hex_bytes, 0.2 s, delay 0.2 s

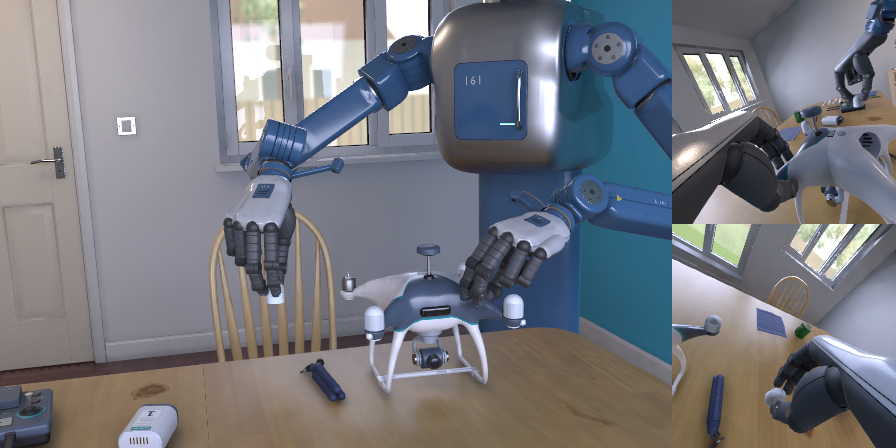R -127 335 1246, -2 100 -2, -28 -2 -96, 21, tips 21 44 177, 34 87 178, 9 86 178, -14 57 91, -31 56 83. L 239 362 1202, -51 85 -13, 53 43 73, 26, tips 21 -42 176, 34 -92 178, 9 -86 178, -14 -60 82, -31 -58 74. Camera 1283, -1 18 98, 100 4 0

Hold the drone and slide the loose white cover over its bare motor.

92E6587548018067F8DF3800800800800800800800800800800800800800800800800800800800800800EA3800800800800800800800800800800800800800800800
